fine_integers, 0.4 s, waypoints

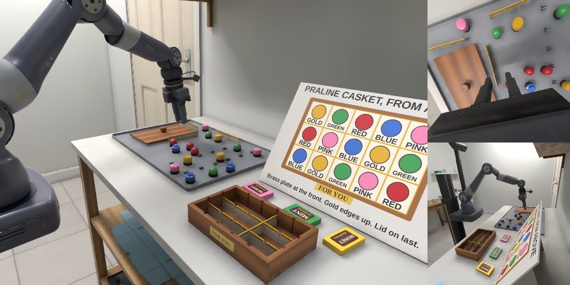R 664 108 95, 18 -2 -98, -10 -99 1, 31. Base. Camera 9 -754 393, 65 68 -34, 72 -69 1
66384,10755,9498,31108,-1561,2774,3132,0,0,0

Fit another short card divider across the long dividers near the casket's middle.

67348,12429,7973,31145,-1580,2846,3132,6,17,0
